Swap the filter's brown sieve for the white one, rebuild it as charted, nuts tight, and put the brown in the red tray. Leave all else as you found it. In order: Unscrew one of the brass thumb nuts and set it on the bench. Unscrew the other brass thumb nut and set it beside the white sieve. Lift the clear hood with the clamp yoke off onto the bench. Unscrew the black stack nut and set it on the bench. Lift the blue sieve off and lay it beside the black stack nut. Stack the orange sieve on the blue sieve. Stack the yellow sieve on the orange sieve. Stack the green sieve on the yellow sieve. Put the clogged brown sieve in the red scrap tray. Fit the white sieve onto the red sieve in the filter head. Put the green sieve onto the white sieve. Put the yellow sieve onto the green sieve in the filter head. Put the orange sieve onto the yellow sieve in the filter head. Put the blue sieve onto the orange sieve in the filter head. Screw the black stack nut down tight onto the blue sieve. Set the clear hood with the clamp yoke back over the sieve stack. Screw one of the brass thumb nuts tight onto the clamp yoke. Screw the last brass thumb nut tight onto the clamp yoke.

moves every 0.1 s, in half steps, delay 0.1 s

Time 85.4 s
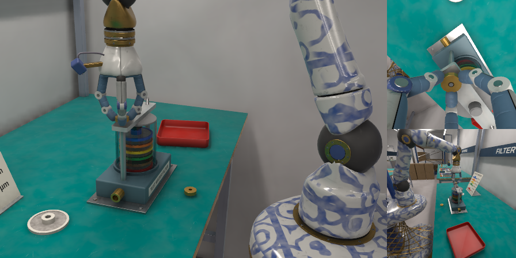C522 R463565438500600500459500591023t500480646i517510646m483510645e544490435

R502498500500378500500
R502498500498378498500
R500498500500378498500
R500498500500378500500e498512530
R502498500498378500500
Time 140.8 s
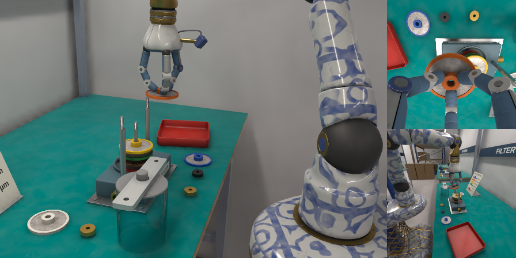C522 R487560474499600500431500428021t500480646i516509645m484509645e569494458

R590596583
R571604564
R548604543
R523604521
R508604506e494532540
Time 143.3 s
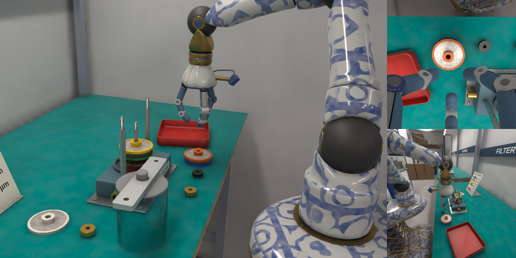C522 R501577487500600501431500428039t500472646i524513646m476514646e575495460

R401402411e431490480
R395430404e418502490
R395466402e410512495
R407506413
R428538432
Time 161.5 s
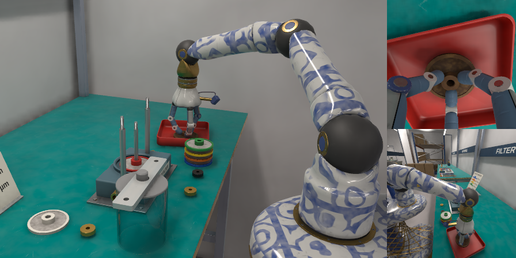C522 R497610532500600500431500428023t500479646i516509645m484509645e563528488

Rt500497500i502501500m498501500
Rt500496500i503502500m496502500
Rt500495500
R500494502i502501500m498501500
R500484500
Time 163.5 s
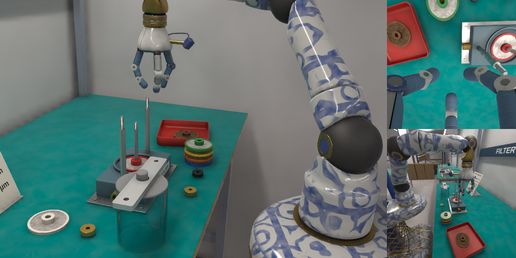C522 R473561491500600501428500430039t500472647i524514647m476514646e551505467

R434494380498502500500
R432508380498504500500
R432514380
R432524380500502502500e438516467
R434536382500502502500e434524466
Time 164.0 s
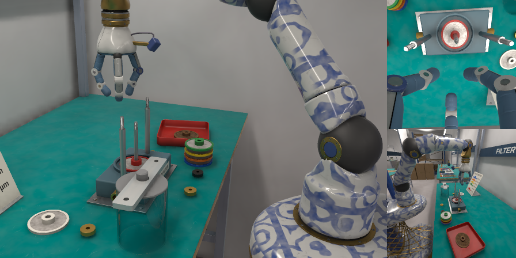C522 R454560456500600500427500432039t500472647i524514647m476514646e533505455

R436550384e432530464
R438564387500502500500
R441574397
R449578409498502502500
R458578424498502502500
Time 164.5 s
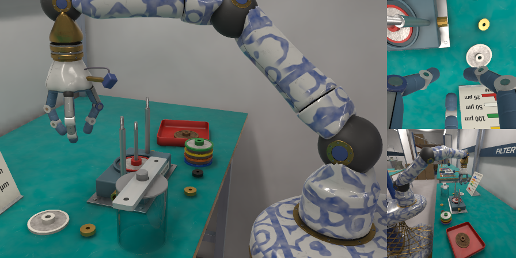C522 R437576426501600501425501433039t500472647i524514647m476514646e515515444

R465578438500502502500
R474578455500502502500
R482574469e474536497
R491558483
R496542494
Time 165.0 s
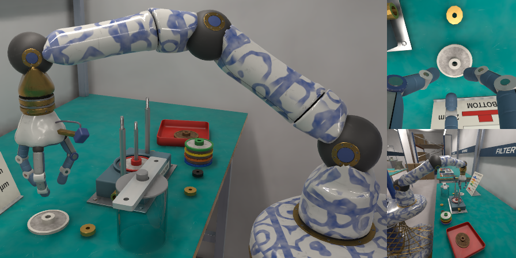C522 R430594413501600500424501435039t500473647i524514647m476514646e507523440

R500522498
hold
hold
hold
hold
R500502500
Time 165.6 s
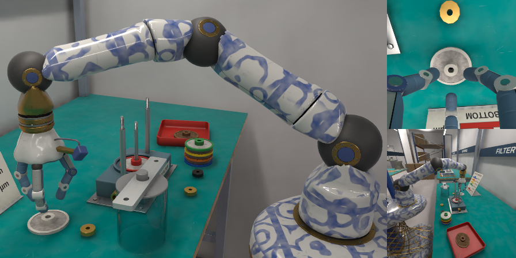C522 R430600412500600500424500435039t500472647i524514647m476514646e505525440

R498514502
R496528502
R498540500
R500546498t500503500i498499500m502499500
R500534500t500509500i493496500m507496500
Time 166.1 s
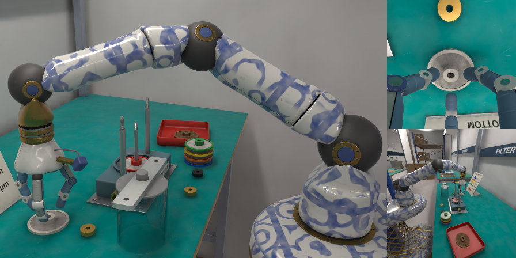C522 R429608412500600500424500435039t500473647i524514647m476514646e504529440

R500518500t500504500i497498500m503499500
Rt500504498i494496498m506497498
R500502500t500507497i490494496m510495496
Rt500509496i488493495m511493495
Rt500507498i491495496m509495497
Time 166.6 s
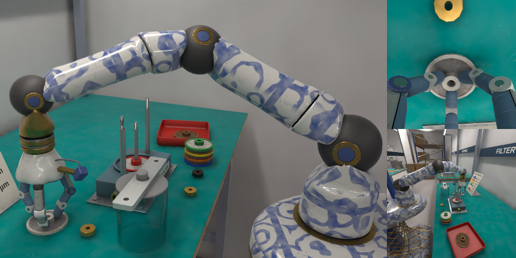C522 R429611412500600500424500435022t500481645i516509645m484509645e503529441

R500498500
R500490500
R500478500
R500454500
R500432500
R500410500e512474493
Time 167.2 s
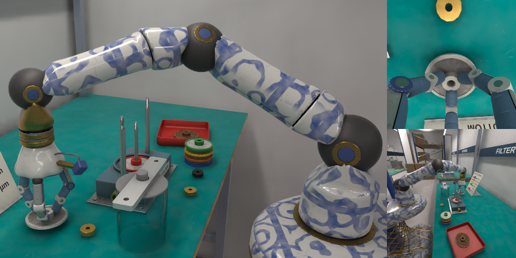C522 R429604412500600500424500435021t500481646i516509645m484509645e505526439

R504402502500498500500
R511396515500496500500
R526396529
R547396555500496498500
R566396576500494498500e570442542
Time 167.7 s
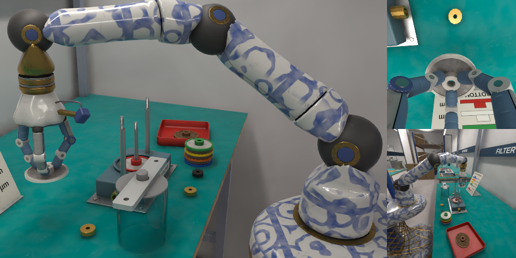C522 R433577416499600500426499433021t500481646i516509645m484509645e513514441

R577402590e584442549
R585412597500496498500e590444545
R587436599500494498500
R587464599
R579494590500496498500
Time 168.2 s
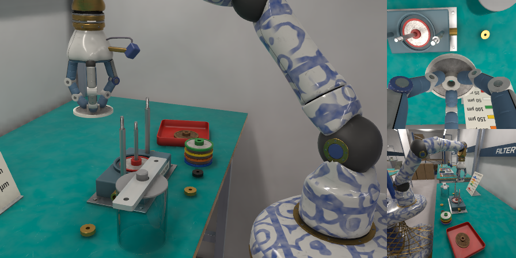C522 R452557438499600500429499430021t500481646i516509645m484509645e532502450

R568518578500496498500
R547542555
R528554534500498498500e527504523
R513548515e511510519
R504534504
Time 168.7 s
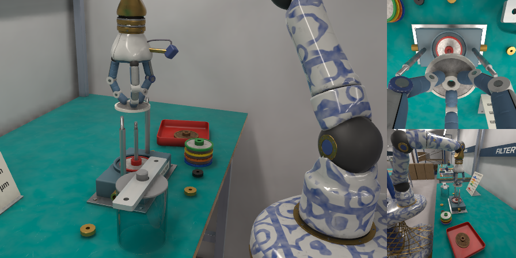C522 R467562455500600500431500428021t500481646i516509645m484509645e549498457

R500518500
R500506500t500506497i493496497m508496496
hold
hold
R500504500
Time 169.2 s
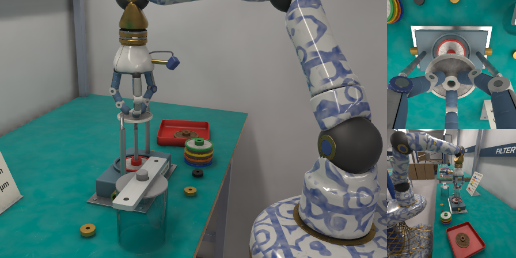C522 R468567456500600500431500428021t500481645i516509645m484509645e549499458

R502512500
R502518500
R502524500
R500534500
R500544500
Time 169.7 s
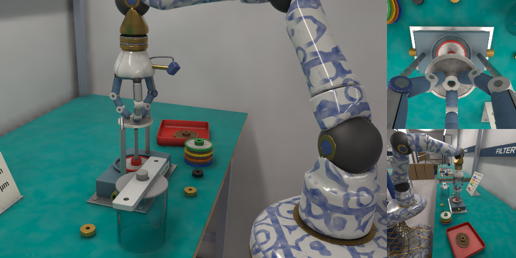C522 R468572456500600500431500428021t500481645i516509645m484509645e549500459

R500560500
R500574500
R500578500e487522523
R500572500e487524523
R500548500
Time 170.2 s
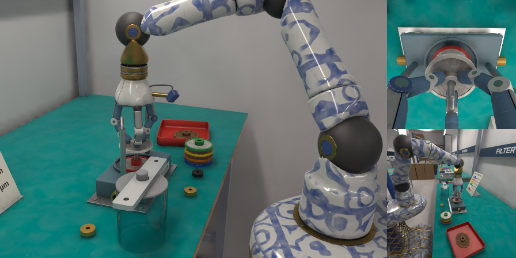C522 R468588456501600500431501428021t500481645i516509645m485509645e546503463

R500522498t500505498i494497497m505496497
Rt500502499i498499499m502499499
Rt500499500i501500500m500501500
Rt500499500i501501500m499501500
Rt500498500i502501500m499501500
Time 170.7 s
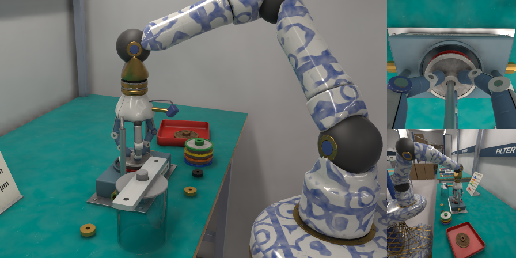C522 R468594456500600500431500428022t500480645i517509645m484510645e544505464

Rt500498500i502502500m498501500
Rt500495500i505503500m496503500
Rt500495501i505503501m495503501
R500492502t500496501i505503501m495503501
R500482502t500497501m496502501
